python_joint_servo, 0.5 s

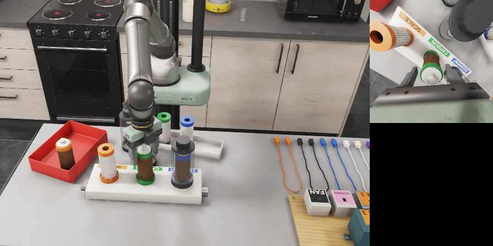R joints 12 42 20 78 -15 63 -35, 651 7 143, 0 0 -100, -71 71 0, 72. Torso joints 579. Base. Camera 1514 161 911, -81 -3 -59, -5 100 2
arm.servo_j([0.207, 0.736, 0.353, 1.353, -0.261, 1.100, -0.606])
arm.gripper.move(0.072)
torso.move(0.579)
base.move(0.000, 0.000, 0.000)

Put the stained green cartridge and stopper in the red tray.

arm.servo_j([0.207, 0.735, 0.354, 1.354, -0.261, 1.100, -0.606])
arm.gripper.move(0.042)
